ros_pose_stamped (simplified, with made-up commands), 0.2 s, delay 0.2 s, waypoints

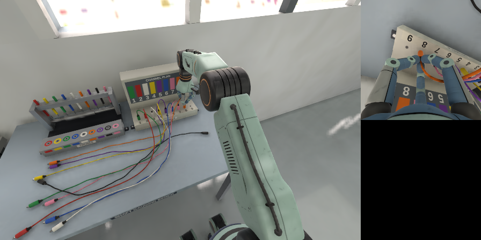R 627 -115 92, 1 1 -100, 16 99 1, 4, tips 0 -11 144, 9 4 144, -9 4 144. Base. Camera 48 177 631, 62 -29 -73, -42 -91 0
pose: {position: {x: 0.6273, y: -0.1149, z: 0.0918}, orientation: {x: 0.079, y: 0.997, z: 0.004, w: 0.006}}
gripper: {position: 0.0043}
thumb: {thumb_x: 0.0000, thumb_y: -0.0108, thumb_z: 0.1443}
index: {index_x: 0.0091, index_y: 0.0041, index_z: 0.1444}
middle: {middle_x: -0.0087, middle_y: 0.0044, middle_z: 0.1445}
base: {forward: 0.0000, left: 0.0000, turn_left: 0.000}

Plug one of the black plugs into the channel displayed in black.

pose: {position: {x: 0.6236, y: -0.1349, z: 0.1202}, orientation: {x: 0.079, y: 0.997, z: 0.004, w: 0.006}}
gripper: {position: 0.0302}
thumb: {thumb_x: 0.0000, thumb_y: -0.0223, thumb_z: 0.1472}
index: {index_x: 0.0195, index_y: 0.0117, index_z: 0.1467}
middle: {middle_x: -0.0194, middle_y: 0.0115, middle_z: 0.1470}
base: {forward: 0.0005, left: -0.0001, turn_left: 0.000}
